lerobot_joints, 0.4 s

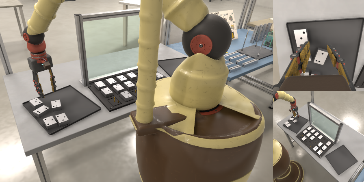R joints -45 47 28 63 -1 42 19, 532 493 80, 0 -1 -100, 44 -90 1, 52. Torso joints 358. Base. Camera -433 364 648, 80 -28 -54, -31 -95 4
{"j1.pos": -44.6, "j2.pos": 46.7, "j3.pos": 28.1, "j4.pos": 63.2, "j5.pos": -0.6, "j6.pos": 42.0, "j7.pos": 18.8, "grip.pos": 40, "t1.pos": 358.5, "forward.pos": 0.0, "left.pos": 0.0, "turn_left.pos": 0.0}

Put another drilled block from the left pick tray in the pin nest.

{"j1.pos": -48.0, "j2.pos": 54.1, "j3.pos": 24.2, "j4.pos": 55.3, "j5.pos": 0.0, "j6.pos": 45.8, "j7.pos": 20.3, "grip.pos": 40, "t1.pos": 358.5, "forward.pos": 0.0, "left.pos": 0.1, "turn_left.pos": 0.0}
